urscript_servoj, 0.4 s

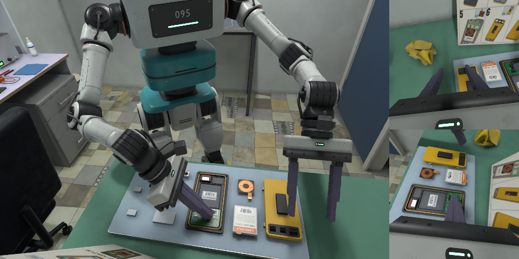R joints 41 24 -31 80 -120 76 -35, 603 -115 37, 31 52 -80, 86 -51 0, 0. L joints 62 17 -51 62 -130 62 2, 719 86 91, 54 -32 -78, -51 -86 0, 70. Torso joints 372. Base. Camera 931 -235 585, -74 24 -62, 34 94 -6
servoj([0.7221, 0.4208, -0.5457, 1.4006, -2.0968, 1.3188, -0.6033]) # right
rq_move(255) # right
servoj([1.0818, 0.2902, -0.8895, 1.0882, -2.2610, 1.0848, 0.0358]) # left
rq_move(116) # left
set_torso([0.372])
set_base([0.000, 0.000, 0.0000])

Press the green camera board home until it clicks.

servoj([0.7088, 0.4179, -0.5556, 1.3784, -2.1038, 1.3045, -0.6170]) # right
rq_move(254) # right
servoj([1.0850, 0.2848, -0.8896, 1.0754, -2.2585, 1.0829, 0.0300]) # left
set_base([0.000, 0.000, -0.0001])
